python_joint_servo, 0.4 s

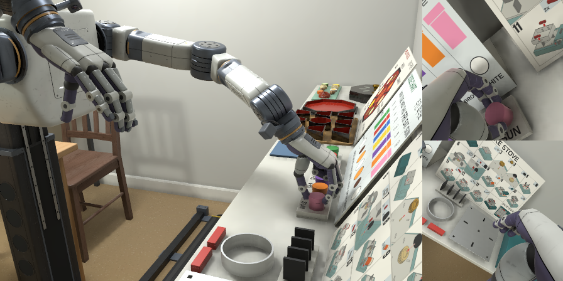R joints 85 80 -59 126 -101 86 -136, 459 -333 302, 0 0 -100, 100 0 0, 96, tips 15 -12 123, 21 106 124, 4 106 125, -13 107 122, -28 104 102. L joints 80 4 -95 49 54 -55 59, 743 6 47, 0 0 -100, -100 0 0, 26, tips 16 -27 124, 25 -68 125, 7 -69 124, -10 -42 56, -22 -42 51. Torso joints 687. Base. Camera 848 -796 459, -38 87 -33, 92 38 -5
right.servo_j([1.492, 1.395, -1.024, 2.195, -1.764, 1.502, -2.369])
right.gripper.move(0.096)
right.move_thumb(0.015, -0.012, 0.123)
right.move_index(0.021, 0.106, 0.124)
right.move_middle(0.004, 0.106, 0.125)
right.move_ring(-0.013, 0.107, 0.122)
right.move_little(-0.028, 0.104, 0.102)
left.servo_j([1.391, 0.076, -1.662, 0.857, 0.950, -0.963, 1.022])
left.gripper.move(0.026)
left.move_thumb(0.016, -0.027, 0.124)
left.move_index(0.025, -0.068, 0.125)
left.move_middle(0.007, -0.069, 0.124)
left.move_ring(-0.010, -0.042, 0.056)
left.move_little(-0.022, -0.042, 0.051)
torso.move(0.687)
base.move(0.000, 0.000, 0.000)

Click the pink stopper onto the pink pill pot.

right.servo_j([1.489, 1.384, -1.029, 2.180, -1.770, 1.501, -2.374])
left.servo_j([1.349, 0.044, -1.660, 0.779, 0.946, -0.917, 0.996])
left.gripper.move(0.012)
left.move_thumb(0.019, -0.065, 0.107)
left.move_index(0.022, -0.048, 0.118)
left.move_middle(0.006, -0.050, 0.117)
left.move_ring(-0.011, -0.043, 0.056)
left.move_little(-0.021, -0.041, 0.052)
